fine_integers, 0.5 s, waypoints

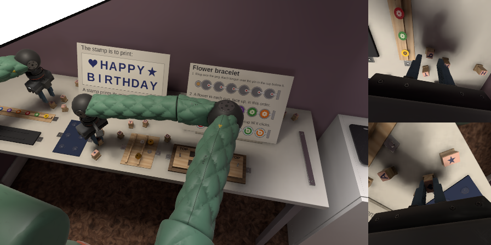R 581 197 835, 0 1 -100, -90 44 1, 17. L 723 504 869, 0 0 -100, 99 -12 0, 36. Camera 58 -281 1724, 62 13 -78, 24 -97 3
58146,19686,83502,-16661,26630,113,1678,72260,50375,86883,-23530,-20814,-7,3602

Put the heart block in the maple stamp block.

58488,16081,88640,-14241,27984,90,0,72228,50341,86939,-23533,-20813,-8,3601
